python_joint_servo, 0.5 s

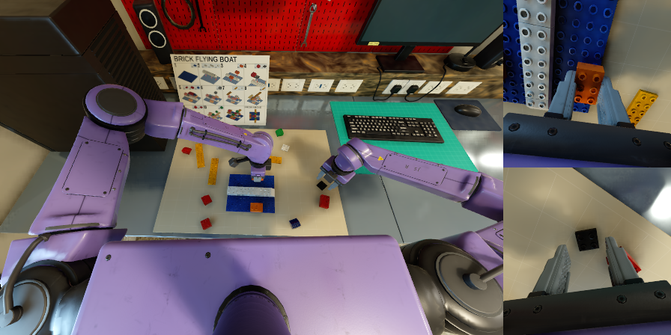R joints 81 81 74 129 48 85 77, 361 -303 60, 0 0 -100, -78 -63 0, 47. L joints 99 6 58 98 -66 -68 13, 399 -32 51, 0 0 -100, 100 -6 0, 30. Torso joints 839. Base. Head -1 63. Camera 113 -2 685, 45 -1 -89, -2 -100 0
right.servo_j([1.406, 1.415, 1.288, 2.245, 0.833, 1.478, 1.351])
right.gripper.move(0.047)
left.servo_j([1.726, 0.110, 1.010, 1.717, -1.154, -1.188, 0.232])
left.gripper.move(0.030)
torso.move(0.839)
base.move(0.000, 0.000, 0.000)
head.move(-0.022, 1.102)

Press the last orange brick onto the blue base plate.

right.servo_j([1.407, 1.417, 1.288, 2.246, 0.835, 1.479, 1.347])
left.servo_j([1.712, 0.104, 0.998, 1.710, -1.173, -1.172, 0.231])
left.gripper.move(0.000)
head.move(-0.022, 1.100)
